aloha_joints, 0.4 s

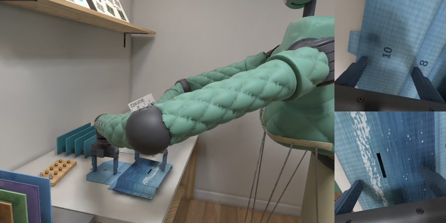R joints 70 20 -96 107 65 -83 3, 620 98 49, 4 0 -100, 100 -6 4, 110. L joints 68 35 -89 89 71 -78 -34, 812 135 14, 0 0 -100, -100 0 0, 84. Torso joints 770. Base. Camera 357 1085 517, 19 -96 -22, -98 -21 5
[1.184, 0.603, -1.556, 1.551, 1.246, -1.356, -0.593, 0.77, 1.214, 0.356, -1.676, 1.861, 1.133, -1.452, 0.044, 1.00, 0.770, 0.000, 0.000, 0.000]

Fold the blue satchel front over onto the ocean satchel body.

[1.180, 0.602, -1.558, 1.547, 1.244, -1.351, -0.597, 0.77, 1.216, 0.353, -1.670, 1.835, 1.141, -1.446, 0.021, 1.00, 0.769, 0.000, 0.000, 0.000]
